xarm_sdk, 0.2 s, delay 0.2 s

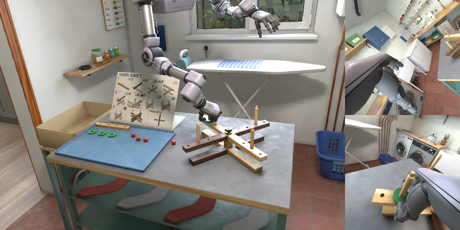R 403 -207 96, -25 21 -95, 65 76 0, 22, tips 15 21 108, 23 71 110, 5 44 68, -12 41 60, -27 39 54. L 419 317 436, 42 2 -91, -80 47 -36, 96, tips 15 12 123, 26 -105 124, 5 -106 125, -16 -106 122, -40 -102 103. Base. Camera 1141 -1213 691, -64 65 -41, 73 68 -7
right.set_servo_cartesian([402.9, -207.1, 95.6, -179.8, -19.0, 139.5])
right.set_gripper_position(195)
right.move_thumb(15.3, 20.5, 108.5)
right.move_index(23.1, 71.5, 110.1)
right.move_middle(5.0, 43.6, 68.1)
right.move_ring(-11.5, 41.1, 60.0)
right.move_little(-27.4, 38.6, 54.1)
left.set_servo_cartesian([418.5, 317.5, 436.0, -158.2, 12.6, -115.5])
left.set_gripper_position(850)
left.move_thumb(15.0, 12.0, 123.1)
left.move_index(25.9, -105.4, 124.4)
left.move_middle(5.0, -106.2, 125.3)
left.move_ring(-16.1, -106.3, 121.7)
left.move_little(-39.7, -102.0, 103.2)
base.move(0.0, 0.0, 0.0)

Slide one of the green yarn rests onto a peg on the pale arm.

right.set_servo_cartesian([402.6, -206.7, 94.3, -179.8, -18.9, 139.5])
right.set_gripper_position(182)
right.move_thumb(15.8, 21.1, 108.4)
right.move_index(23.1, 70.5, 110.1)
right.move_middle(5.0, 43.6, 68.2)
right.move_ring(-11.5, 41.1, 60.1)
right.move_little(-27.3, 38.7, 54.1)
left.set_servo_cartesian([418.6, 317.5, 436.1, -158.2, 12.6, -115.6])
base.move(-0.3, 0.1, 0.0)
